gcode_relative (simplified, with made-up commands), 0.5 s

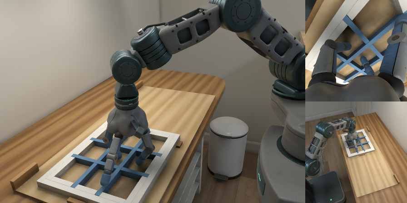R 515 95 32, 4 2 -100, 100 -7 4, 44, tips 0 -31 157, 121 0 141, 0 32 157, -124 0 138. Camera 245 628 481, 31 -85 -43, -95 -32 -3

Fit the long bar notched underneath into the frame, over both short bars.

G91 G1 X-19.4 Y-3.5 Z87.0 A0.0 B0.0 C0.0 S50.8
M100 (index) 4.2 0.0 -3.3
M100 (ring) -1.2 0.0 -0.2
